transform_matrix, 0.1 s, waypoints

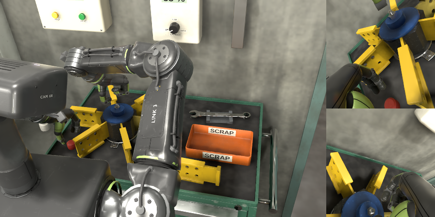R 524 6 1106, 1 0 -100, 84 -54 1, 14, tips 17 26 106, 17 68 108, 6 44 74, -10 40 66, -21 39 59. L 433 149 1016, 1 0 -100, -97 24 -1, 42, tips 15 -18 124, 24 -76 125, 6 -75 125, -10 -40 66, -22 -39 59. Base. Camera -324 -349 1762, 77 18 -62, 18 -98 -6
right matrix: 0.542 0.840 0.010 0.524 0.840 -0.542 -0.002 0.006 0.004 0.010 -1.000 1.106; gripper: 0.014; thumb: 0.017 0.026 0.106; index: 0.017 0.068 0.108; middle: 0.006 0.044 0.074; ring: -0.010 0.040 0.066; little: -0.021 0.039 0.059
left matrix: -0.237 -0.971 0.008 0.433 -0.971 0.237 -0.001 0.149 -0.001 -0.008 -1.000 1.016; gripper: 0.042; thumb: 0.015 -0.018 0.124; index: 0.024 -0.076 0.125; middle: 0.006 -0.075 0.125; ring: -0.010 -0.040 0.066; little: -0.022 -0.039 0.059
base: 0.000 0.000 0.000

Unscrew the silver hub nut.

right matrix: 0.539 0.842 0.015 0.525 0.843 -0.539 -0.003 0.004 0.006 0.014 -1.000 1.069; gripper: 0.015; middle: 0.007 0.044 0.074; little: -0.021 0.040 0.059
left matrix: -0.238 -0.971 0.008 0.434 -0.971 0.238 0.000 0.149 -0.002 -0.008 -1.000 1.016; thumb: 0.015 -0.019 0.124; index: 0.024 -0.075 0.125; little: -0.022 -0.040 0.059
base: 0.000 0.001 0.000
